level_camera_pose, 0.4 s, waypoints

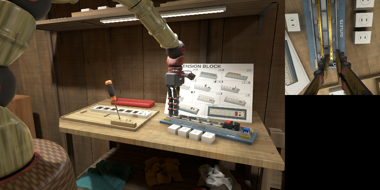R 146 265 866, 0 100 1, -62 1 -78, 16. Base. Camera 1130, 0 21 98, 100 2 0
R536566466500600501438501422016 B500500500

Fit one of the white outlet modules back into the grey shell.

R532566445501600501438501422059
